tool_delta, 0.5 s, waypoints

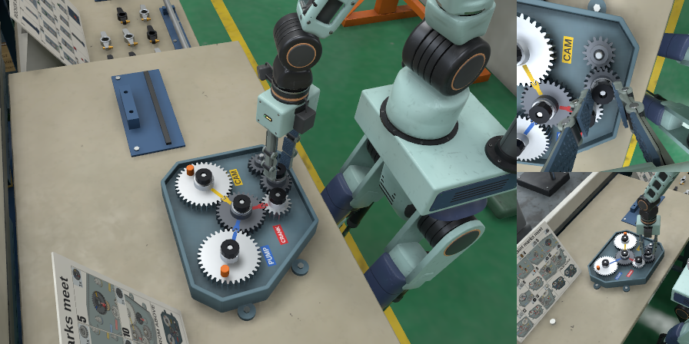R 90 726 652, 0 100 1, 71 0 70, 33. Base. Camera 828, 5 75 65, 100 -7 0

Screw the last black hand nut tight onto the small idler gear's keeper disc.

R500500500500500500485
